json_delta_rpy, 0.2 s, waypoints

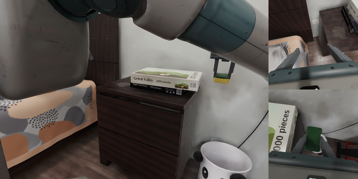R 789 -363 716, 53 4 -85, 6 -100 0, 52. L 597 433 771, 54 -3 -84, -5 -100 0, 113. Camera -134 -397 874, 82 50 -29, 52 -85 2

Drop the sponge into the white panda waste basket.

{"right": {"position": {"x": 9.1, "y": -39.9, "z": -66.1}, "rotation": {"roll": -0.1, "pitch": -0.4, "yaw": -6.0}, "grip": 0.40}, "left": {"position": {"x": 0.0, "y": 0.1, "z": 0.0}}}
